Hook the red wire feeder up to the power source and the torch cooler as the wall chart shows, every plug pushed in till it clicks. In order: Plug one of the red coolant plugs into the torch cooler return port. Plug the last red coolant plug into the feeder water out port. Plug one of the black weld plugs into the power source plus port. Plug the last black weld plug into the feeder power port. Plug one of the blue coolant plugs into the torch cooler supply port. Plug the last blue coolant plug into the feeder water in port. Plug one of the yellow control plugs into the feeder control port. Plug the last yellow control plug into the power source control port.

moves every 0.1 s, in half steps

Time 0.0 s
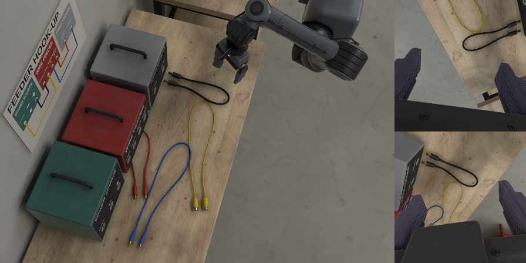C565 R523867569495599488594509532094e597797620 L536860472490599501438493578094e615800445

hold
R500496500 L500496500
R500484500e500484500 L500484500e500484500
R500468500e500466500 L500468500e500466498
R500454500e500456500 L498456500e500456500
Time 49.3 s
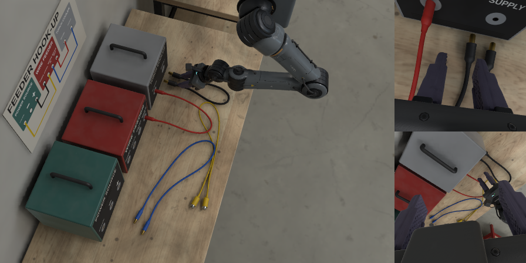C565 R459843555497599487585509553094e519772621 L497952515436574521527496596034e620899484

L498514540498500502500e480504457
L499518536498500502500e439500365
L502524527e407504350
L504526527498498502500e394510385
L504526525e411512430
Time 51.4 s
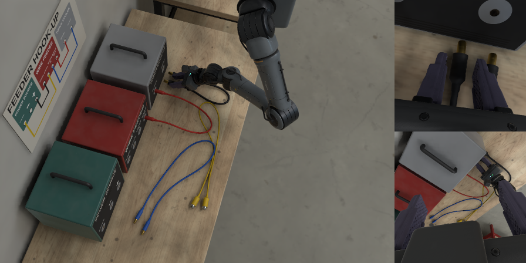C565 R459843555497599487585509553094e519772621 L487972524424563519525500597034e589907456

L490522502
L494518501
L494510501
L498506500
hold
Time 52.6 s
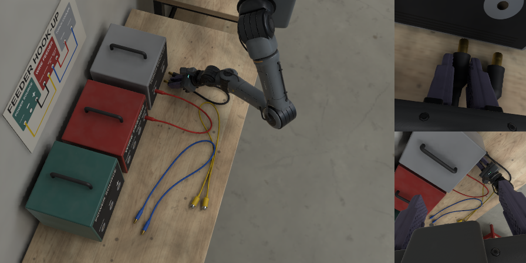C565 R459843555497599487585509553094e519772621 L485975524424563519525500597020e588909457

hold
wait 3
L502488500
L504476499
L507458497
L509440497
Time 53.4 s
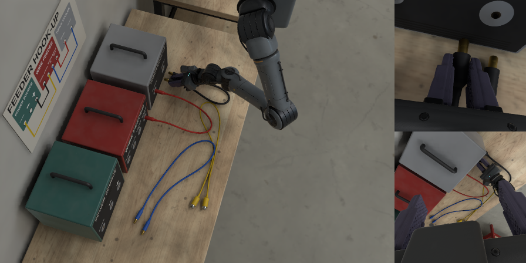C565 R459843555497599487585509553094e519772621 L486970524424563519525500597020e589907456

L509426491
L509420481498500500500
L504428460497500495500
L499440437495500493500e481436428
L493454412493500491500e458402403
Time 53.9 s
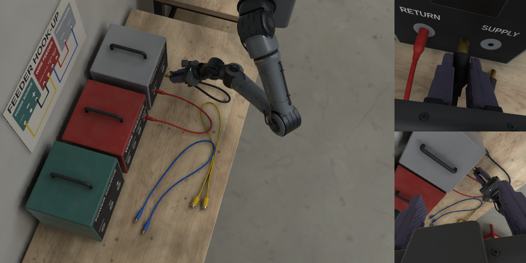C565 R459843555497599487585509553094e519772621 L488952518426565518525501597020e588896443

L489466399494500489500e448378399
L487476413494502489500e446380419
L492484432493502491500e435388438
L493486442495500493500e448402456
L490486446497500493500e494440483
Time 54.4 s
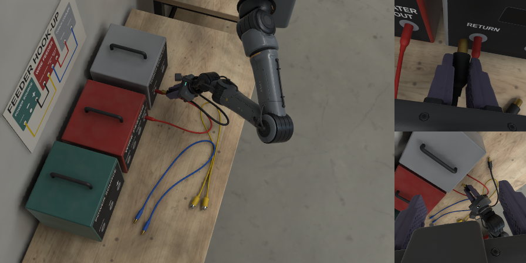C565 R459843555497599487585509553094e519773621 L485944493432572515526505596020e573864422

L491486442495500493500e557492513
L491484436493500493500e581518524
L492484432495498491500e561518523
L490482420493498491500e543516521
L487476401492500489500e533526521
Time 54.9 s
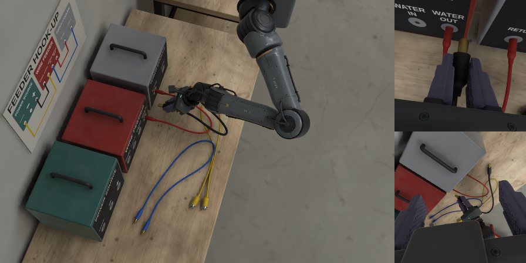C565 R459843555497599487585509553094e519772621 L483939474437577510526508596020e589866427

L487474387490500486500e517542523
L484472380490500486500e497552520
L483472382490500486500e476554513
L483474382490498486500e462536500
L479482386492500489500e460506486
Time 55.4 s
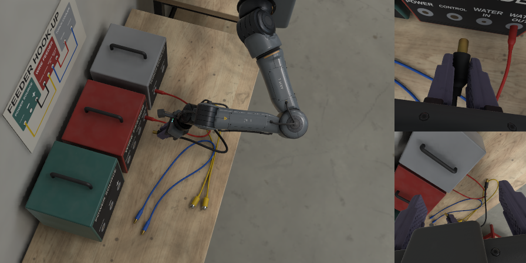C565 R459843555497599487585509553094e519773621 L479932442447585503526513596020e589878431

L474498391493502495500
L467518398496502501500
L459538407500502510500
L453552410502502514500
L453560412503504519500
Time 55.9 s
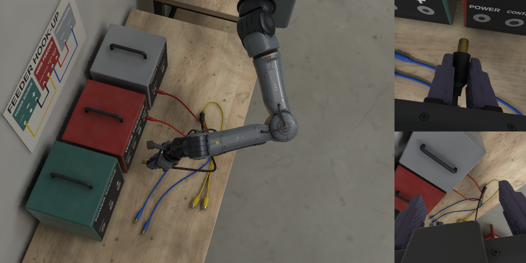C565 R459843555497599487585509553094e519772621 L469939414444583503527514595020e580878428

L451562420503504519500e457502491
L452560432502504516500e447500490
L451552448500502514500e442506493
L454546469501502508500e443512500
L459538488499502504500e449514502
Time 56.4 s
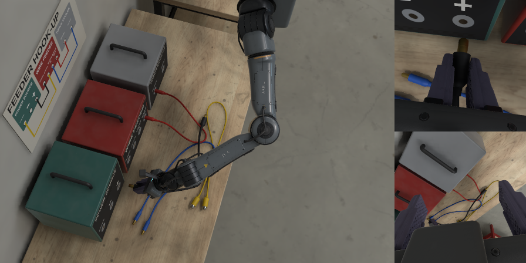C565 R459843555497599487585509553094e519772621 L458953398434574507527515595020e565880427

L463528503
L471520508
L481514505500500500500
L491508503
hold
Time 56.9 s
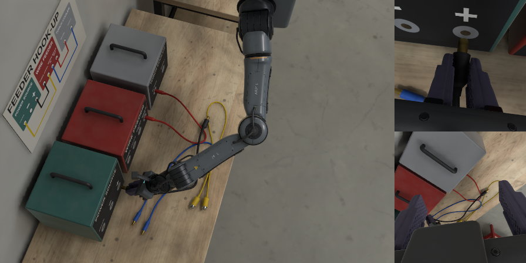C565 R459843555497599487585509553094e519772621 L450960399433574508527515595020e558883428

hold
hold
L496498499
L494498501498502498500
L491500503
L490500502
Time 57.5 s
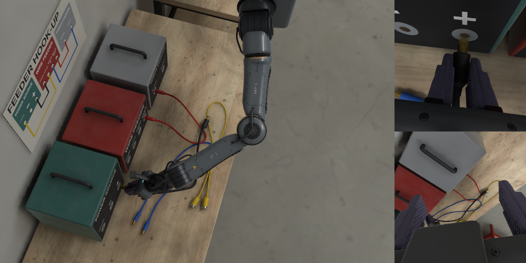C565 R459843555497599487585509553094e519772621 L449960399433574507528516595020e557882428

L490500502
L490498502
L490498502
L490498502
L490496502
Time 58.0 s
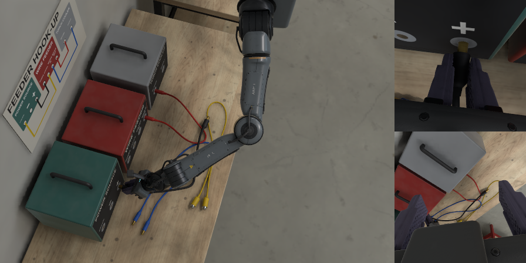C565 R459843555497599487585509553094e519772621 L446960400434575507528516595020e554883428

L489496504
L485496506
L483494506
L483494506
L483494506
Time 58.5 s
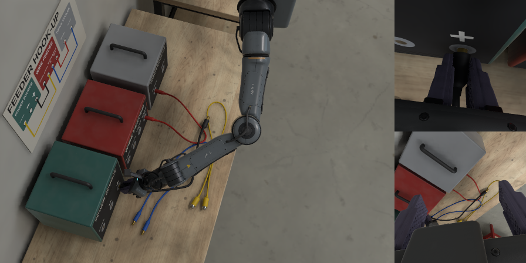C565 R459843555497599487585509553094e519772621 L444960401434575507528516595020e552883428

L481494507
L478492509
L476492511
L472492510
L470492512
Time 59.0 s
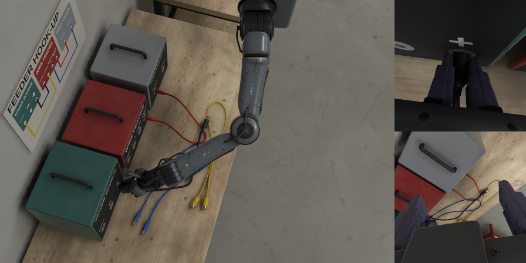C565 R459843555498599487584509553094e519772621 L443960401435576506528516595020e550883429

L472490512
L468490513
L463490515
L459488516
L489496504501502504500 B500500500
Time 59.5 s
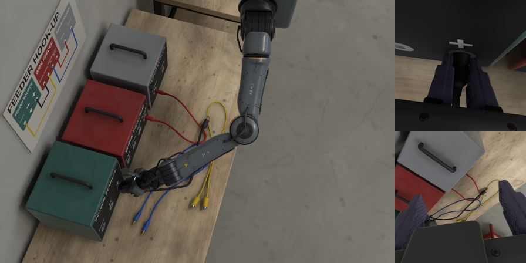C565 R460843555498599487584509553094e519772621 L443960401436576506528516595020e549883429

hold
L489494504
hold
hold
hold
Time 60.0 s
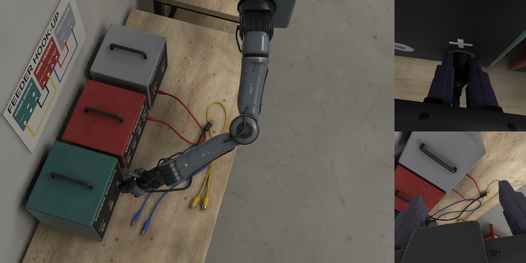C565 R459843555498599487584509553094e519772621 L443960401435576506528516595020e551883428

L491494505503502505500
L493496503
L494496501501502504500
hold
hold
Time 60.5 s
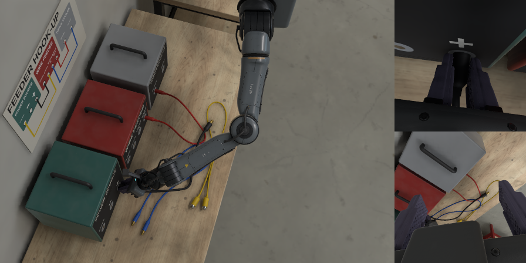C565 R459843555497599487584509553094e519772621 L442960401434575507528515595020e551883429

L500496502
L504496501
hold
L504496501
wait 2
L502500500500500500500
hold
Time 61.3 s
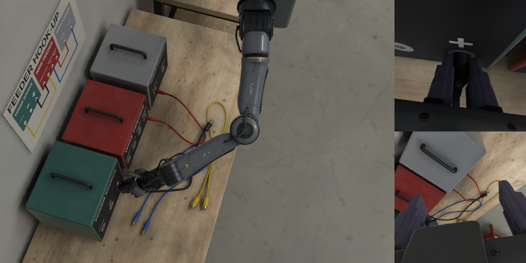C565 R459843555497599487584509553094e519772621 L442960401434575507527516595020e551883429

L502500498
hold
L502500498500500500514
hold
hold
hold
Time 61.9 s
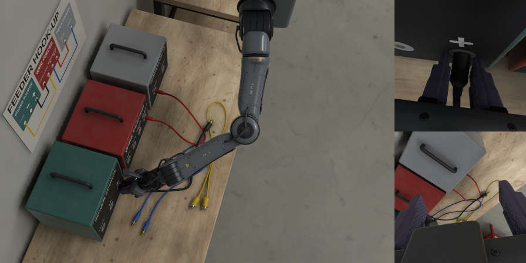C565 R459843555497599487584509553094e519772621 L443960401434575507527516595034e552883428

hold
hold
L504496501
L512488500500502500500
L522480499502504500500
L532468501504504501500
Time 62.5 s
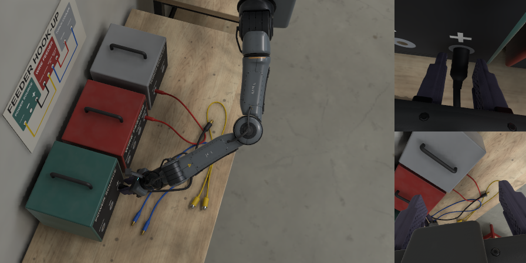C565 R459843555497599487584509553094e519772621 L445958401434574508528515595034e555881427

L541462508506508499525
L549460524511516494500
L551462538516522490500
L551468550522530487500
L552474560525538482500
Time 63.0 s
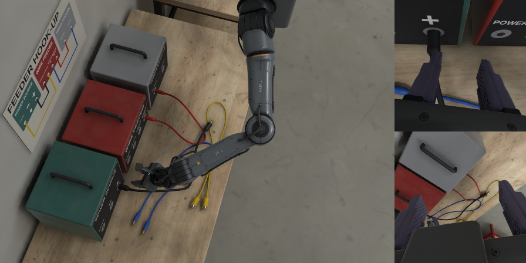C565 R459843555497599487584509553094e519772621 L459948409442576528545501589053e562871423

L553472563526540478500
L552474560524538477500e455446487
L547478552519534481500e455442489
L538480544517530482500e451416493
L542480543515530482500e442384495
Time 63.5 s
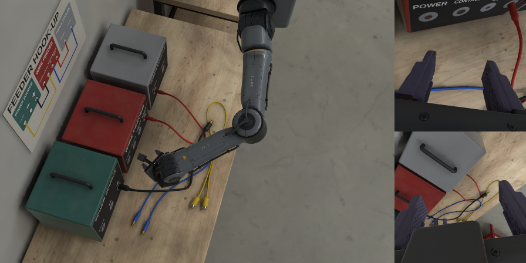C565 R459843555497599487584509553094e519773621 L470942423468576556568477570059e551853419

L558478547511534479500e445386504
L570488559509536483500e464428509
L566500561503532494500e495462505
L564510556500530502500e508466501
L565516552497526508500e510452503
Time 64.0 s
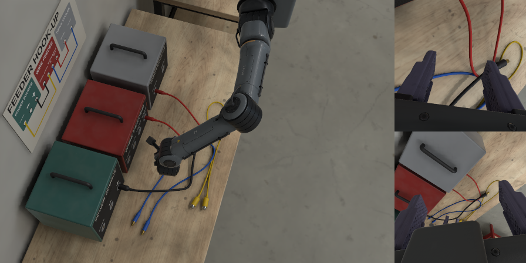C565 R459843555497599487584509553094e519773621 L488940439498575567583464542059e544834420

L569524553494524515500e511448506
L572528557493524519500
L581532567495526521500
L584536571494528525500
L583542569496528526500
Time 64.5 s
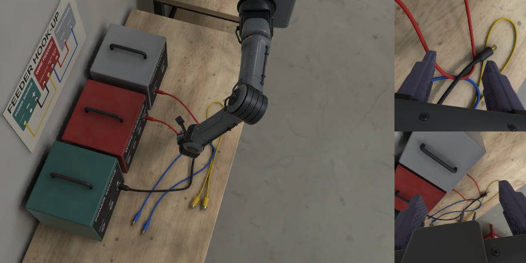C565 R459843555497599487584509553094e519772621 L509948457500579562596484521059e547823421

L574544562499526522500
L559546549499520518500
L543542535500514514500
L525530522499510508500
L513520510
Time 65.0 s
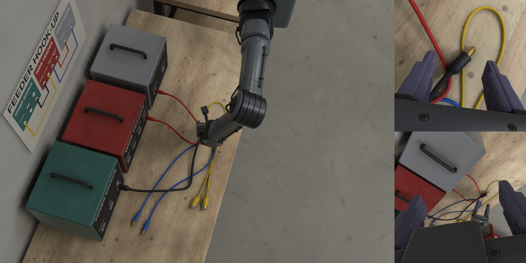C565 R459843555497599487584509553094e519772621 L524959469499579561600499503059e548829420

L505510505500502500500
hold
hold
hold
hold
L499508506504498501487
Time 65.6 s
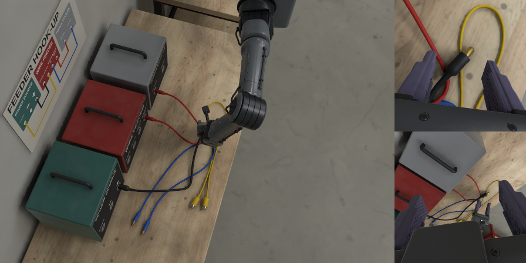C565 R459843555497599487584509553094e519772621 L525960470499579561600499502059e548831420

L500518514506498501500
L503532523508498501500
L503542523510496501500
L502544514
L499540504
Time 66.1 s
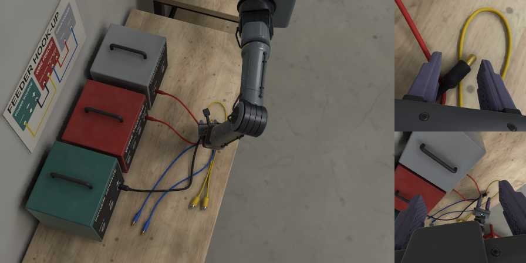C565 R459843555497599487584509553094e519772621 L525970474497575566600500505046e551843418

L498530500
L500520500
L500510500
hold
L500502498500500500500
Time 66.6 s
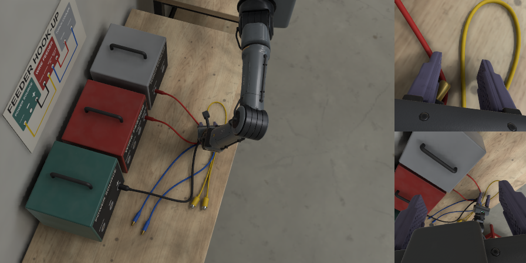C565 R459843555497599487584509553094e519772621 L525974474497575566600500505046e552848418

L500502498500500500460
L502502500500500500460
L502502500498500500460
hold
L505502497500500498468
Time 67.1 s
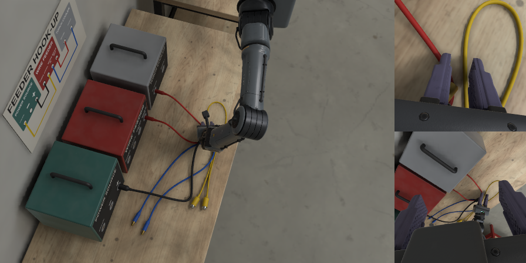C565 R459843555497599487584509553094e519772621 L524974475496575566600502505025e552849418

hold
hold
L506502499
hold
L506502499498500498500
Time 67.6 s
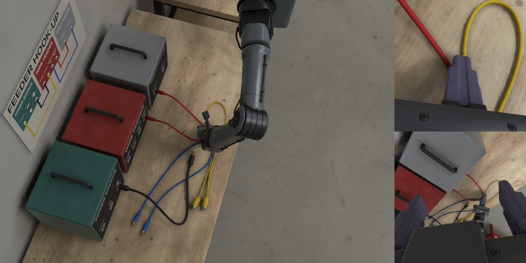C565 R459843555497599487584509553094e519772621 L524974474496574567600501505000e552849418

hold
hold
hold
hold
hold
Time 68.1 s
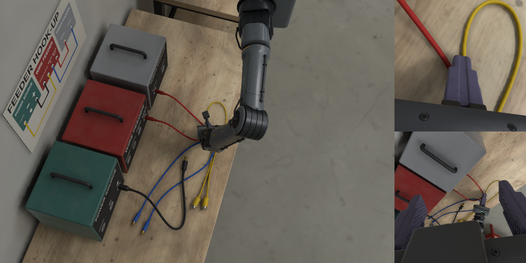C565 R459843555497599487584509553094e519772621 L524974475496574567600501505000e552849418

L505492497498500498540
L505480497498500498540
L502464498500500500540
L500446500500500500540
L499434496500500500540
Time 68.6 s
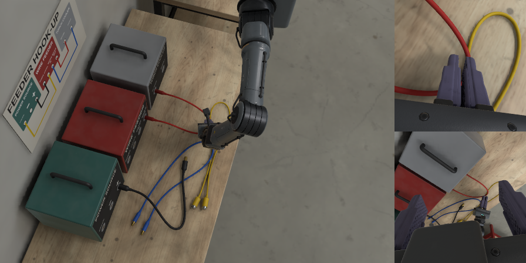C565 R459843555497599487584509553094e519772621 L525966474496575566600501505015e550840419

L494430487500498498539
L484436469500494498500
L473448449502492498500
L462466428502488498500
L453480410502484498500
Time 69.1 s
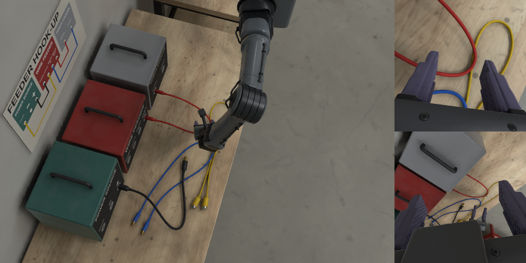C565 R459843555497599487584509553094e519772621 L519951463493575566599499512054e547823421

L448492401504482499500
L449504397502480500500
L454520402502480502500
L461532411502482500500
L468540430500486500500
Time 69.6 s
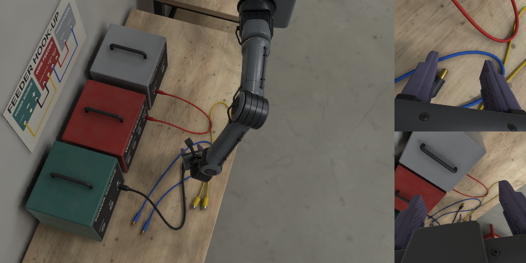C565 R459843555497599487584509553094e519772621 L507952438482573566596498528054e550831419

L476540448500488502500
L485532465500492502500
L491522480500496502500
L495512493
hold
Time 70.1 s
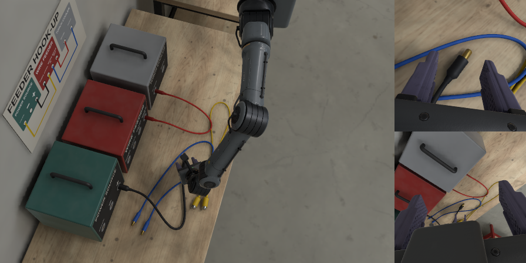C565 R459843555497599487584509553094e519772621 L502961427476573565594499535054e551842418

hold
hold
L499510504
L497520510
L491536517500504500500
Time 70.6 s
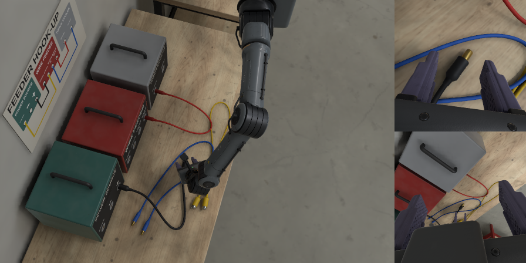C565 R459843555497599487584509553094e519772621 L502963428476573564594499535054e551844418

L489546519
L494548515500502502500
L497542508498502502500
L497530504
L498518502
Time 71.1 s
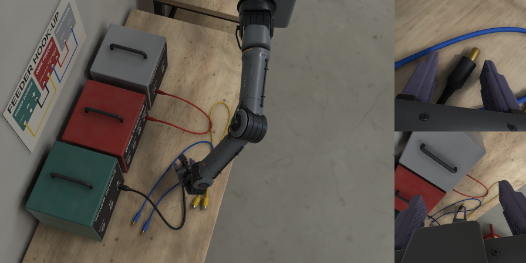C565 R459843555497599487584509553094e519772621 L500975431477573565595500533054e552857419

L500508500
hold
L500500498
L500500498500500500460
L500500500500500500460
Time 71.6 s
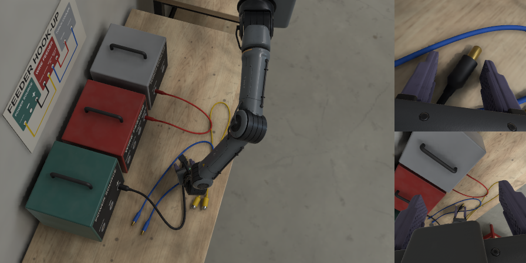C565 R459843555497599487584509553094e519772621 L500976431478573565594500533054e552858420

L500500500500500500460
L500500500
L500500500500500500460
hold
hold
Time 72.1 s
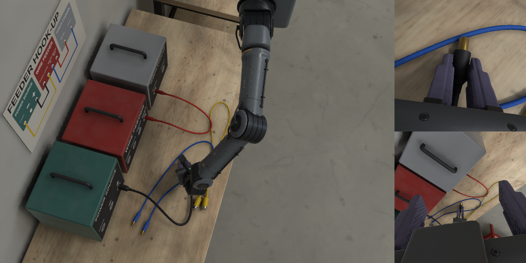C565 R459843555497599487584509553094e519772621 L500976431478573565595500533021e552858420

hold
hold
hold
hold
L500490500
L500476500
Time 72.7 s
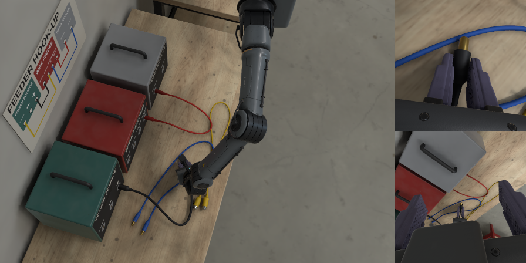C565 R459843555497599487584509553094e519772621 L500975431478573565595500533021e552857419

L500456498
L496438499
L490428499500496500500
L482426499500488500500
L466440497500478502500
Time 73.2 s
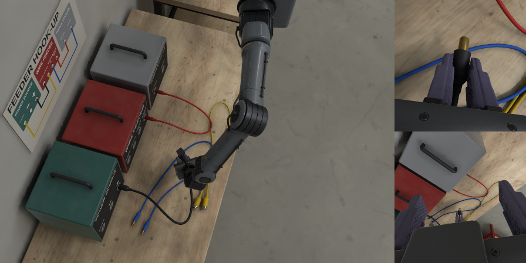C565 R459843555497599487584509553094e519772621 L498958431475574563593500537021e550838419

L448458496499468504500
L434474496499460506500
L428484493497454506500
L431490490495450503500
L438494485496448501500
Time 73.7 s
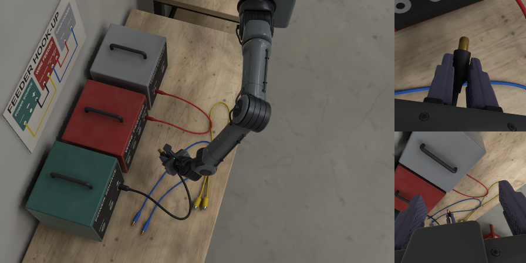C565 R459843555497599487584509553094e519772621 L480951429451573547572505569020e551833419

L450500482498448502500
L461506480500450502500
L465510480500454502500
L466514485500462500500
L464520495500474500500
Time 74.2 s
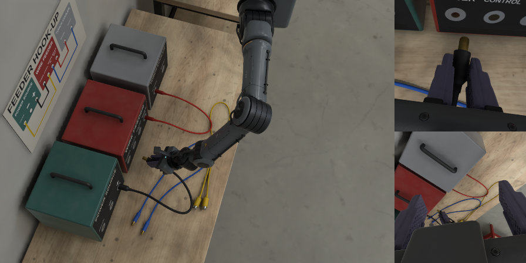C565 R459843555497599487584509553094e519772621 L468953424435573521535505593020e552836419

L462526500500482500500
L465526505
L471522506
L477516507
L485510504
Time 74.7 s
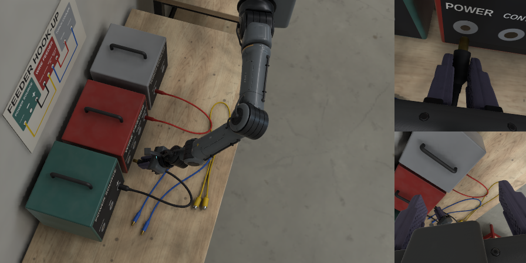C565 R459843555497599487584509553094e519772621 L460959425433573515528505596020e551846418

hold
L500500500
hold
hold
L498500500500498500500
L494500501500494500500
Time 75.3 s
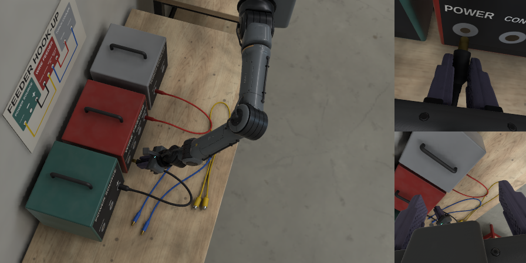C565 R459843555497599487584509553094e519772621 L458959426433573515527505596020e550847419

L491500503
L491500503500498498500
L490500502
L490500502
L489500504
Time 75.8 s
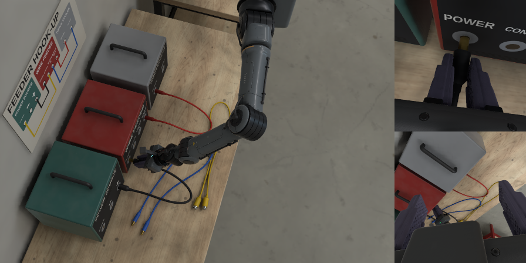C565 R459843555497599487584509553094e519772621 L456960426433573514525505597020e550849419

L489498504
L490498502
L489498504
L489496504
L485496506500500502500
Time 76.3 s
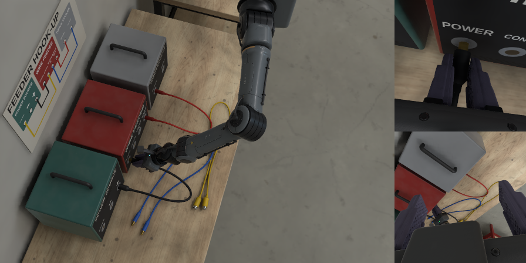C565 R459843555497599487584509553094e519772621 L454959427434574513525505597020e550850419

L483496507
L483496507
L483494507
L480494509
L478494511
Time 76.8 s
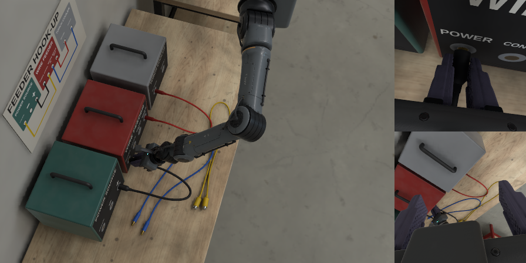C565 R459843555498599487584509553094e519772621 L452959428434574513525506597020e549852419

L474494510
L472494512
L470492514
L472492514
L467490515
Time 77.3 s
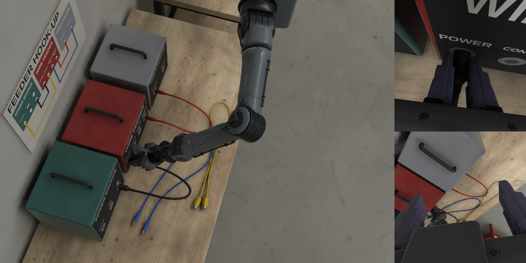C565 R459843554498599487584509553094e519772621 L451959428435575512525506597020e549853419

L463490517
L459490518
L457490518
L489498504500500502500
hold
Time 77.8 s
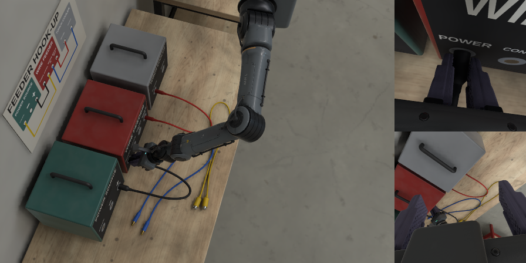C565 R459843555497599487584509553094e519772621 L451959428436576512525506597020e549852419

L489498506502500502500
hold
hold
hold
L495498503
L502498500
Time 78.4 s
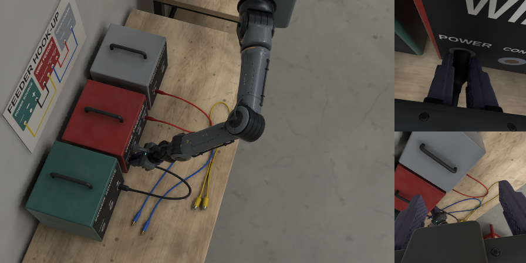C565 R459843555497599487584509553094e519772621 L451960428436576512525506597020e549852419

hold
L502496500
hold
hold
L500500500500500500500
hold
